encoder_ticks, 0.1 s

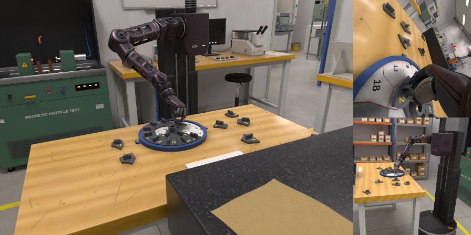R joints 61 83 -107 114 11 -22 44, 390 -333 47, 18 -24 -95, 81 59 0, 6, tips 13 30 104, 20 48 105, 6 48 104, -9 36 47, -18 35 43. Torso joints 703. Base. Camera 1317 -934 497, -78 50 -36, 55 83 -3
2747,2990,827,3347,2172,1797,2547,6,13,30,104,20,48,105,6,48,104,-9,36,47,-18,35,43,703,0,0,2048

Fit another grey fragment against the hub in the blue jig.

2725,2980,834,3333,2137,1803,2580,0,14,41,100,19,42,103,5,44,102,-9,36,47,-18,35,43,703,0,0,2048
